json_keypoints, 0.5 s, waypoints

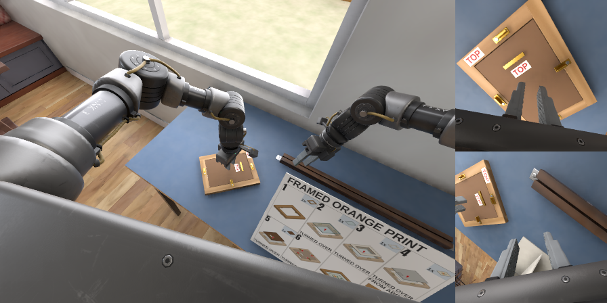R 530 -148 129, -18 36 -91, 42 -81 -41, 42. L 494 108 59, 0 0 -100, -93 37 0, 21. Base. Camera 118 18 744, 53 14 -84, 26 -97 0
{"right": {"points": [551.8, -191.9, 238.6, 517.0, -123.3, 141.4, 542.6, -173.6, 116.4]}, "left": {"points": [494.2, 107.5, 179.1, 474.8, 115.1, 59.2, 513.0, 100.0, 59.1]}, "base": [0.0, 0.0, 0.000]}

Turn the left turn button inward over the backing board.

{"right": {"points": [551.8, -191.9, 238.4, 517.0, -123.3, 141.2, 542.7, -173.6, 116.1]}, "left": {"points": [550.5, 129.8, 174.9, 529.9, 121.9, 54.9, 571.0, 137.7, 54.9]}}
